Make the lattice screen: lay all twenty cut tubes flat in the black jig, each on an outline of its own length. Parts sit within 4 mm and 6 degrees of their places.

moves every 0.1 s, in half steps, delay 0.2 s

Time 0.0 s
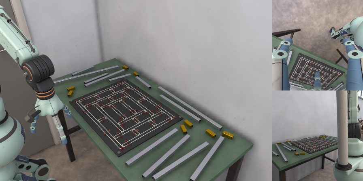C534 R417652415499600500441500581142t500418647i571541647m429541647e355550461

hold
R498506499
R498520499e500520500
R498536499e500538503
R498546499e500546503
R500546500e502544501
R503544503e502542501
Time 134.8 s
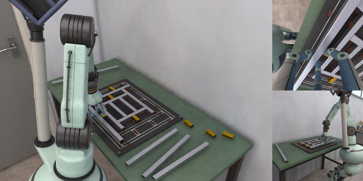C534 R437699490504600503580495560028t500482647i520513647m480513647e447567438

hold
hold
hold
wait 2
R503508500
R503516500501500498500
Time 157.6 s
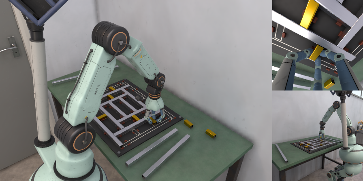C534 R513707486500600500580500560021t500475647i513509646m488509647e472577446

Rt500495500
Rt500494500i501500500m499500500
Rt500494500m499499500
Rt500497500
hold
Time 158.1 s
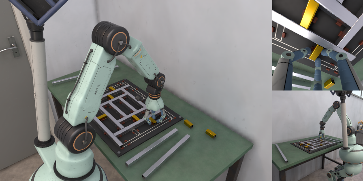C534 R513707486500600500580500560030t500468647i516510646m484510647e472577446

hold
Ri501499501
R500494500
R500484500
R510474500
R527466499500502500500
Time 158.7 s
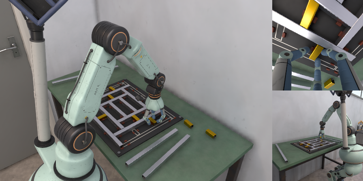C534 R513706486500600500580500560032t500466647i517510647m484510647e471577446

R553472494500504500500
R582484491500504500500
R599494492500506500500
R604498492498506499500
R606500490498506499500
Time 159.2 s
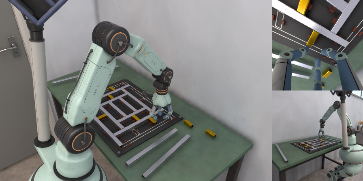C534 R527699485500600500581500558032t500466647i517509647m484509647e477579445

R600502491500506500500
R592506492501506498500
R575510493500504497500
R549512496498504499500
R530514498
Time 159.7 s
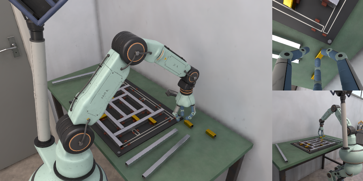C534 R554700482499600500585500553032t500466647i517509647m484509647e491590447

R516510500
R506504499501500498500
hold
hold
hold
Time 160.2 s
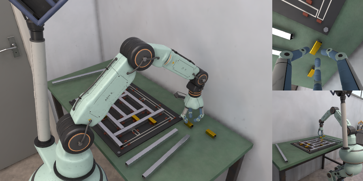C534 R560702482500600500585500552032t500466647i517509647m484509647e494593448

hold
R500516500
R500530500
R500532500
R498524499
R498512499
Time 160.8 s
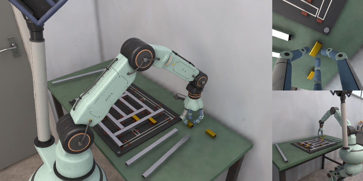C534 R560707482500600500585500552032t500466647i517509647m484509647e496595449

hold
hold
hold
Rt500503501i497498500m503498500
hold
Rt500503502i496498500
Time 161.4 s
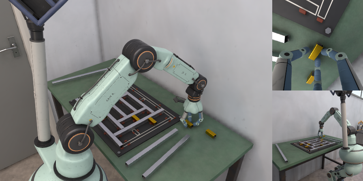C534 R560709482500600500585500552031t500467647i516509647m484509647e496596449

Rt500504501i497498500m503498500
Rt500506500m502499500
Rt500507499
Rt500507499
Rt500508499i498499499
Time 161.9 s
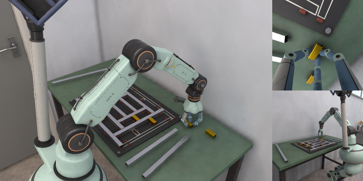C534 R560709482500600500585500552021t500473648i513507647m488507647e496596449

Rt500508498m501498499
Rt500510497m501496499
Rt500512495i499497498m502494498
Ri500495498m502493498
Rt500512495i500494498m503492497
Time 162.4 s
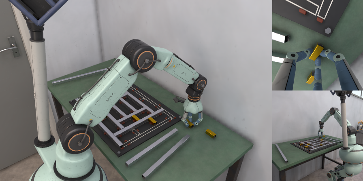C534 R560709482500600500585500552019t500477648i512509647m488509647e496596449

R500488500
R497474500
R490458500
R475448496
R445460489500498500500
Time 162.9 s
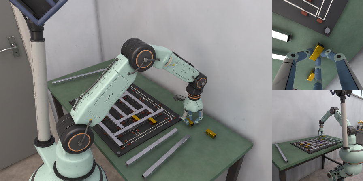C534 R559704482500600500585500552019t500478648i512509647m488509647e494593448

R413476484500496500500
R399488482500494500500
R395496480
R394500479499496502500
R395502480499496502500
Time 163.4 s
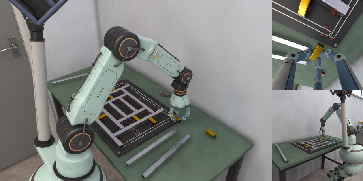C534 R536697477501600501584499555019t500478648i512509647m488509647e478579442

R393502480499496502500
R393500480500494503500
R397500481
R403504480499496502500
R416508483499496502500
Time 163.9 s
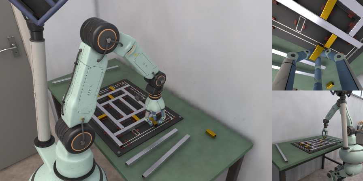C534 R507697472501600500581499559019t500478648i512509647m488509647e461570435

R435510488
R459512493
R480512496
R493508499
hold
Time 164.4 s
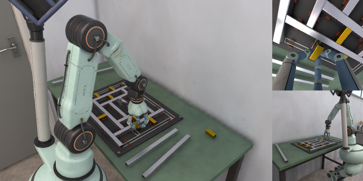C534 R492700469500600500580500560019t500478648i512509647m488509647e455567431

R500500500500498500500
hold
hold
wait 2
R498512499505498497500
R496522499509496492500
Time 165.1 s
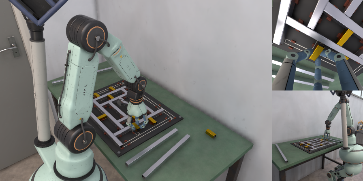C534 R491700469500600500579500561019t500478648i512509647m488509647e455567432

R496520499506496492500
R497514500
R497508500
R497504500
R497504500499500502500
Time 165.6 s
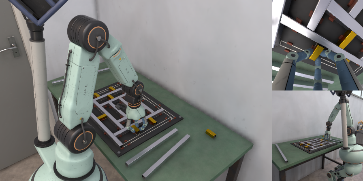C534 R491705469505600504578494562019t500478648i512509647m488509647e457568433

R502506501496500505500
R503506503495500506500
R503506503497500507500
hold
hold
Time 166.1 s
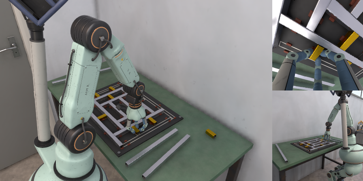C534 R491706469501600502578498563019t500478648i512509647m488509647e459569435

Rt500509497m502494498
hold
Rt500497499i503502500m497502500
hold
Rt500497499
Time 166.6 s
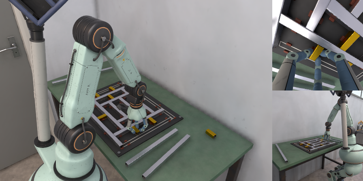C534 R491706469500600501578499563019t500477648i512509647m488509647e459569435

Rt500496499i503502500m497501500
Rt500495499i502500500m498500500
Rt500494500i501499500
Rt500493500i501498500
Rt500495501i501497501
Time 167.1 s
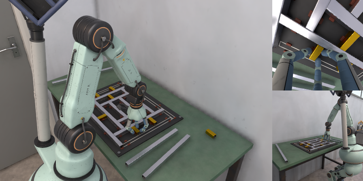C534 R491706469500600502578499563029t500471646i516511646m484511647e459569435

hold
Ri501498501
hold
Ri501499500
Ri502500499
R500500500i503502500
R500490500i503502500
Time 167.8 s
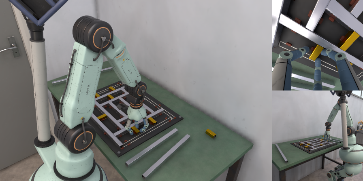C534 R491706469500600502578499563033t500465647i516509647m484510647e459569435

R502478501i502502500
R516470500i499500500
R537468499t500501500m500499500
R567476497498502499500t500501499i499499500
R588488496498504499500i499499500
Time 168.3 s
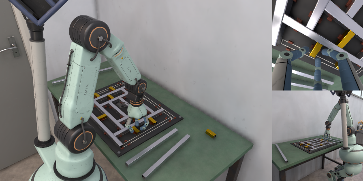C534 R493701469500600502578499563034t500465647i518511647m484510647e457568432

R598498497
R603500496500502500500
R603500496498504499500
R603500496498504499500
R603500496
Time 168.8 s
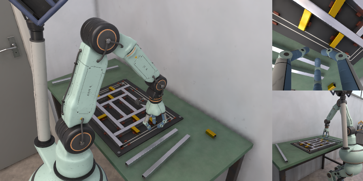C534 R519699468499600501580500560032t500466646i516510647m484510647e470573437

R603500496500502497500
R603500496500504497500
R605500497
R603500496500502500500
R601500496498504499500
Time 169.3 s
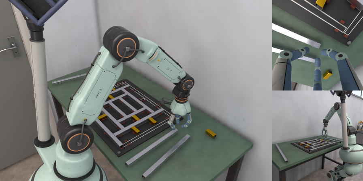C534 R548699467500600501581500558032t500466646i516510647m484510647e486584440

R601500496
R593502496501502498500
R577508498501502498500
R561514498
R541514500500502497500
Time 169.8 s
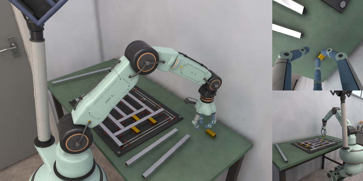C534 R575700466499600500583501556032t500466646i516510647m484510647e502599441

R521512499
R508508499
hold
hold
hold
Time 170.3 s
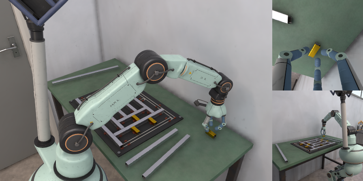C534 R582703466500600500583500555032t500466646i516510647m484510647e506604442

hold
R499514502
R500528500
R500530500
R500524500
R500514500
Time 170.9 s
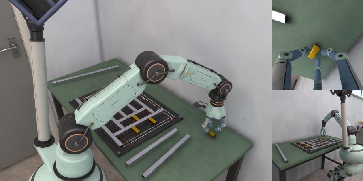C534 R582706466500600500583500555032t500466646i516510647m484510647e508606442

hold
hold
hold
Rt500503501i497498500m503498500
hold
Rt500503501m503498500
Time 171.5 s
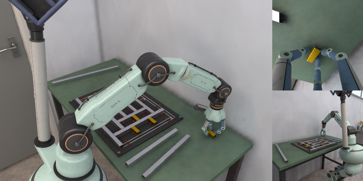C534 R582709466500600500583500555031t500466647i516510647m484509647e508607442

Rt500504501i497498500m503498500
Rt500504501m502499500
Rt500505501
Rt500506500
Rt500507499
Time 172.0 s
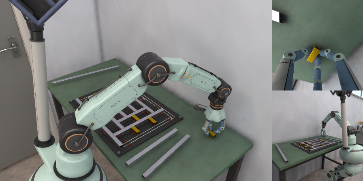C534 R582709466500600500583500555021t500472648i512507647m488507647e508606442

Rt500509497
Rt500511496i500498499m500498499
Rt500511496i500496499m500496499
Rt500511496i499494498m500494498
R500498500i498493498m501493498
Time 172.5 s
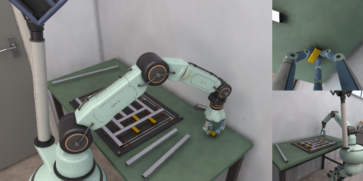C534 R582709466500600500583500555019t500477648i512509647m488509647e508606442

R500488500t500511496m502493498
R499476502
R493460505500504500500
R484450513500508500500
R462456531499518502500
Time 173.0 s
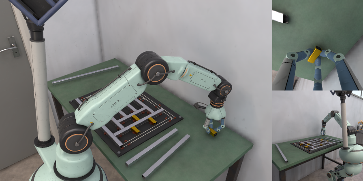C534 R582704466500600500584500554019t500477648i512509647m488509647e506604442

R443474549499528502500
R434488557500534500500
R432498558502536501500
R431500560502538501500
R432500558502536501500
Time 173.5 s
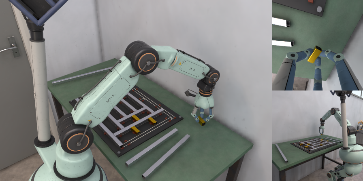C534 R567697479500600500595500530019t500477648i512509647m488509647e496595446

R432500558502534501500
R431500560500536500500
R431500557499536502500
R431500557500536503500
R431500560502538501500
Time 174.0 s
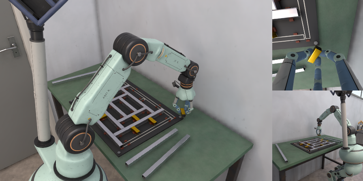C534 R548697495501600499600499497019t500477648i512509647m488509647e487589452

R431500560502538501500
R429500559502536501500
R431500560500536500500
R431500560500536500500
R432500558502536501500
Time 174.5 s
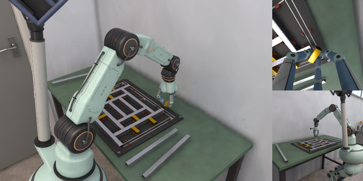C534 R529697512500600500593499462019t500477648i512509647m488509647e479587458

R431500560502538501500
R431500557502536501500
R434502557502534501500
R437504552502534501500
R446508544500528500500
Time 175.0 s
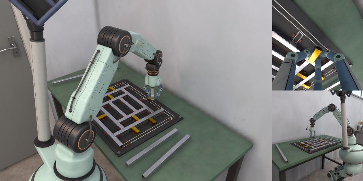C534 R510697528500600500574500433019t500477648i512509647m488509647e472588464

R457510537500522500500
R474512523502514501500
R487514513502508501500
hold
R499502502
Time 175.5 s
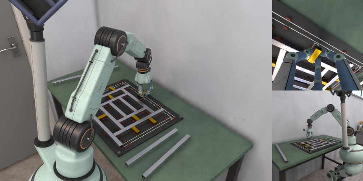C534 R500700536500600500561500421019t500477648i512509647m488509647e469590469

hold
hold
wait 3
R497512500491500495500
R496524502486498492500
R497524503491498492500
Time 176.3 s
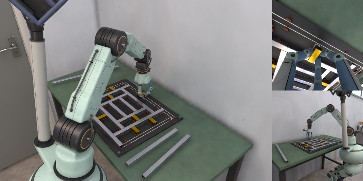C534 R500701536502600498561497421019t500477648i512509647m488509647e469591471

R497514500495500496500
R496508499498500499500
R497506500
R500504500503500503500
R501506498505500504500
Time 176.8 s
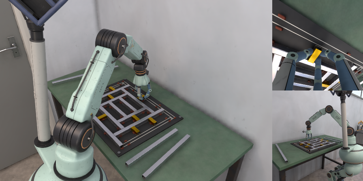C534 R499705536505600493561491422018t500478648i512509647m488509647e469594474

R501508498506500505500
R504506498506500505500
hold
R501502498
hold
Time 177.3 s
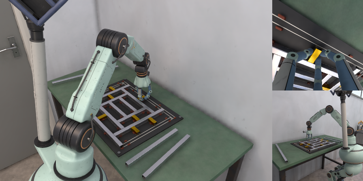C534 R499707536502600498562497421018t500478648i512509647m488509647e470593472

hold
Rt500497499i503502500m497502500
hold
Rt500497499
Rt500496499i503501500m497501500
Rt500495499i502500500
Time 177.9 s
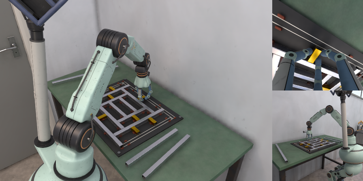C534 R499707536501600498562497421024t500475647i514511647m486511647e470593472

Rt500494500m499499500
Rt500494501i501499500m499499500
hold
Rt500498500
hold
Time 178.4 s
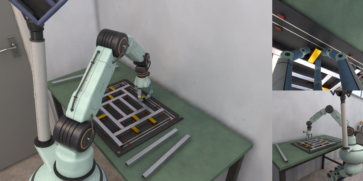C534 R499707536502600498562497421032t500466647i516510647m484510647e470593472

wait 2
R500488500t500504500i510505500m490505500
R500476497
R504468480
R510468459500498500500
R518478430500496500500
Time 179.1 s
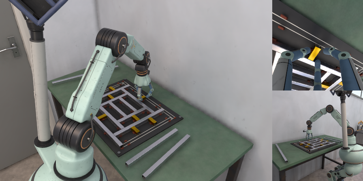C534 R500703534502600498562497421042t500470647i525514647m475514647e469590470

R523490408500496500500
R526496398
R527500396500496500500
R527502396
R526500395499496502500
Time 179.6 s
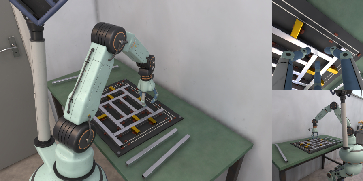C534 R506699510502600499564498423044t500470647i526515647m474515647e469580455

R526500395499496502500
R527500393500496500500
R527500396500496500500
R526500398
R527500396498496499500
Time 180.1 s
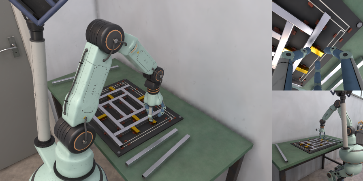C534 R513700481501600500567499426044t500470647i526515647m474515647e467573441

R529500395498496499500
R527500393499496502500
R527500396499496502500
R528502399
R526502400498496499500
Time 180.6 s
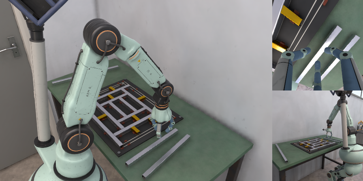C534 R520700452500600501570500428044t500470647i526515647m474515647e467571432

R521506417
R516512436
R513514459497498500500
R508514478
R503508493
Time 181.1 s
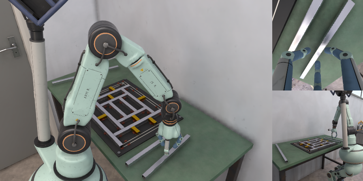C534 R526702431500600500571500430044t500470647i526515647m474515647e470571427

R500502497
hold
hold
hold
R500514500
R501530498
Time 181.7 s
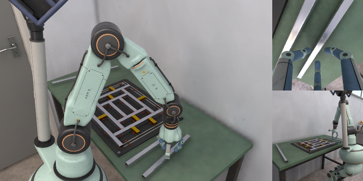C534 R526703430500600500572500430044t500470647i526515647m474515647e471572427

R501530498
R500524500
R497514500
hold
R500500500
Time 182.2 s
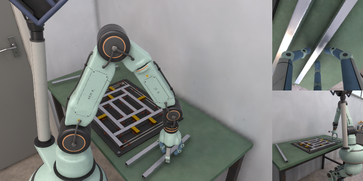C534 R526709430500600500572500430044t500470647i526515647m474515647e477574428

hold
Rt500504501i496498500m503498500
Rt500503501
Rt500503501m504498500
Rt500504501i496498500m504498500
Rt500505500
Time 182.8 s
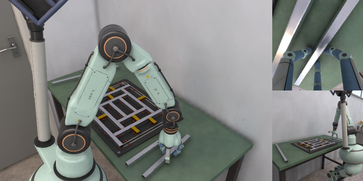C534 R526709430500600500572500430038t500473648i523513647m476514647e477574428

Rt500506500
Rt500507499
Rt500507499m501499500
Rt500508498m502498500
Rt500510497i499497499m502497499
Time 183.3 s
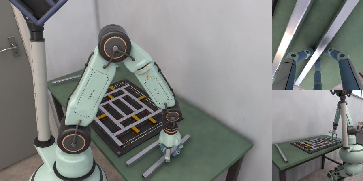C534 R526709430500600500572500430030t500479648i520513647m479513647e477574428

Rt500511495i499495498m503495498
Rt500512495i499494498m503493498
Ri499493498m503492498
R500498500t500511494i498493498m504492497
R500490500
R500478500
R499460502
